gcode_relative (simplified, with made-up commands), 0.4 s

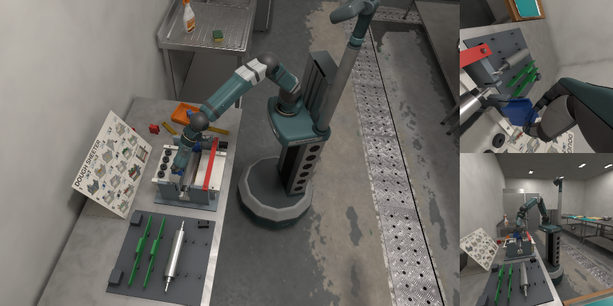R 671 310 253, 43 -28 -86, 42 90 -8, 12, tips 15 27 124, 15 62 125, 7 45 62. Base. Camera 614 1043 1305, -14 -58 -80, -98 21 2

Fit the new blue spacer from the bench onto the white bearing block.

G91 G1 X-7.6 Y32.9 Z-21.0 A-0.2 B0.2 C2.2 S0.0
